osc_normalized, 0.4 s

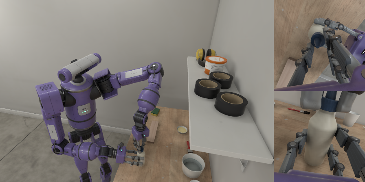R 426 238 68, 56 82 -14, 83 -56 0, 53. L 414 241 154, 0 0 -100, -7 -100 0, 29. Camera 1105 -213 1064, -74 45 -50, 52 85 0

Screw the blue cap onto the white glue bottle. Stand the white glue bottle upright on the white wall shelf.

[0.000, 0.000, 0.000, 0.000, 0.000, 0.000, 0.30, 0.017, 0.043, -0.002, -0.003, 0.002, -0.829, 0.68]
